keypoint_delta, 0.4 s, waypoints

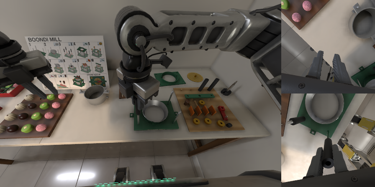R -9 259 181, 1 100 0, 67 0 -74, 19. L -307 233 206, 0 100 0, 79 0 61, 22. Base. Camera 1294, 0 75 66, 100 0 0

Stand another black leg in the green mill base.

R501522500512501485487501514 L500500500 B500500500
